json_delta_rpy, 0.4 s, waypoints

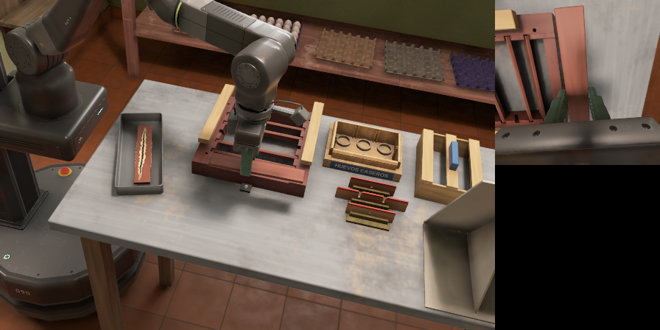R 663 -286 100, 0 -1 -100, 1 -100 1, 33. Base. Camera 765 -1039 808, -10 72 -69, 98 21 8

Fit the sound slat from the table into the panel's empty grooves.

{"arm": {"position": {"x": -16.8, "y": 143.0, "z": -2.3}, "rotation": {"roll": 0.2, "pitch": 0.0, "yaw": -1.7}, "grip": 0.25}, "base": {"forward": 0.2, "left": 0.2, "turn_left": 0.0}}
